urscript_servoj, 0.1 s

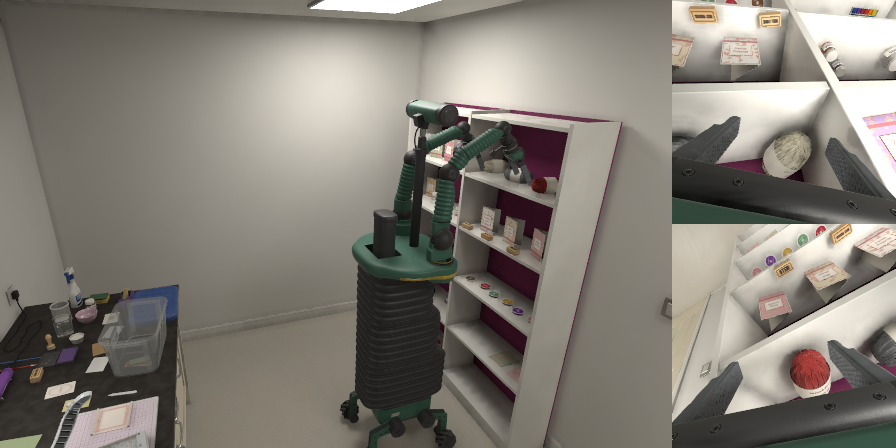R joints 81 -8 68 60 9 91 9, 464 -216 760, 52 -9 -85, 29 96 8, 110. L joints 39 0 51 66 -21 79 0, 518 191 746, 61 22 -76, 5 95 32, 110. Torso joints 877. Base. Camera -1012 -1711 1210, 31 88 -35, 94 -33 1
servoj([1.4196, -0.1424, 1.1817, 1.0464, 0.1530, 1.5897, 0.1555]) # right
rq_move(0) # right
servoj([0.6779, 0.0014, 0.8915, 1.1476, -0.3605, 1.3808, 0.0066]) # left
rq_move(0) # left
set_torso([0.877])
set_base([0.000, 0.000, 0.0000])

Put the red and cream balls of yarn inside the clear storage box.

servoj([1.4496, -0.1161, 1.2933, 0.9995, 0.0640, 1.5597, 0.1383]) # right
servoj([0.6738, -0.0195, 0.8883, 1.1647, -0.3901, 1.3034, -0.0561]) # left
set_base([0.000, 0.000, -0.0001])
